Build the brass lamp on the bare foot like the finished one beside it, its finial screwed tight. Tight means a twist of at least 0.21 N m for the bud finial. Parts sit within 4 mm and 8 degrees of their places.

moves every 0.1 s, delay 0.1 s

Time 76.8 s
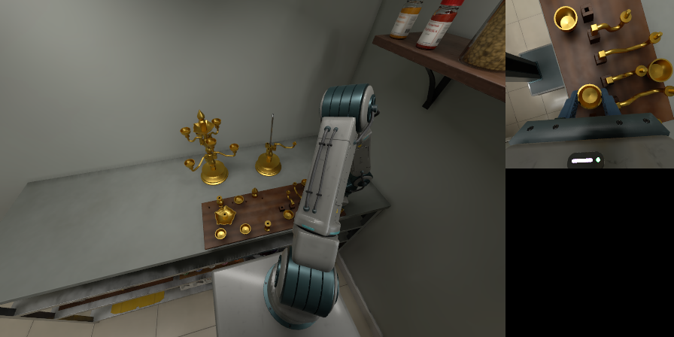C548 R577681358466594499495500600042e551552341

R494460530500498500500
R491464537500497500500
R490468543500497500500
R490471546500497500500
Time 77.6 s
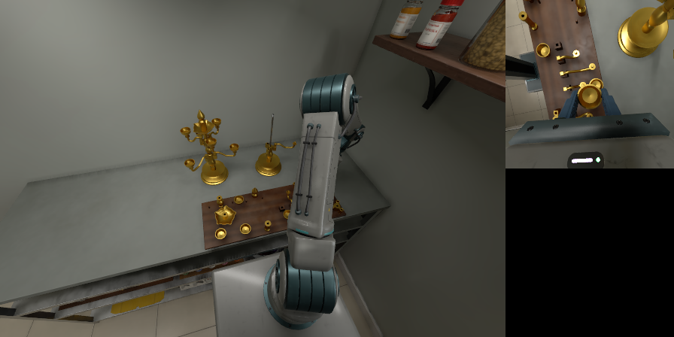C548 R570655392466594495487501599042e539550342

R489478549501497500500e494516515
R490478549501497500500
R490479548501497500500
R490480548500497500500
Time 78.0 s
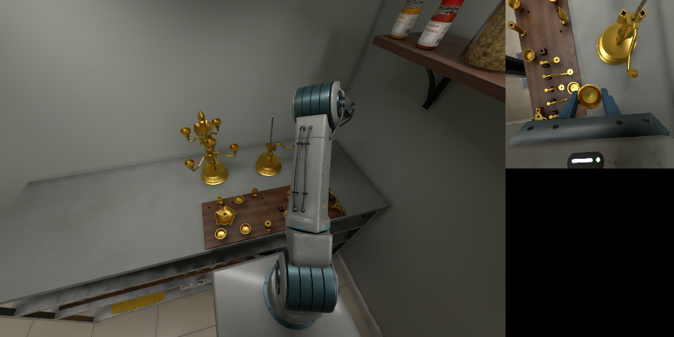C548 R565646412467594494483500598042e538558348

R490482547500497501500
R491486543500497501500
R493496533501498500500
R495506521501499500500
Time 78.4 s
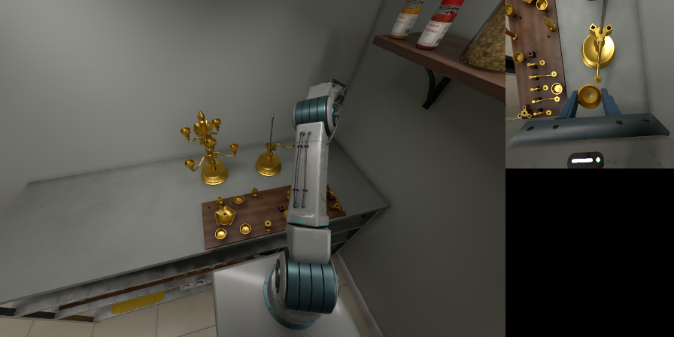C548 R561641429467594492479501598042e542571356

R498509510
R500507504
R500503501
hold
